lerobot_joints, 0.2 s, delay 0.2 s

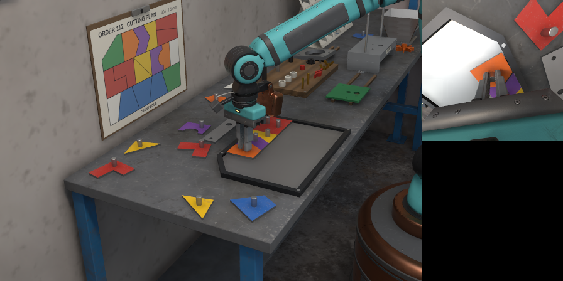R joints -35 7 108 0 65 152, 581 363 810, 0 0 -100, 89 -46 0, 13. Base. Camera 187 1612 1465, 33 -84 -44, -94 -35 -4
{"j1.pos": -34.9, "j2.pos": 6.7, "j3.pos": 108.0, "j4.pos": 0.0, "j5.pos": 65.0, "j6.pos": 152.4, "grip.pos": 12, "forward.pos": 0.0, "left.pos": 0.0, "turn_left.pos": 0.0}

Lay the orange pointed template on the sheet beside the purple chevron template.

{"j1.pos": -34.6, "j2.pos": 6.7, "j3.pos": 108.2, "j4.pos": 0.0, "j5.pos": 64.9, "j6.pos": 152.1, "grip.pos": 0, "forward.pos": -0.1, "left.pos": 0.0, "turn_left.pos": 0.0}
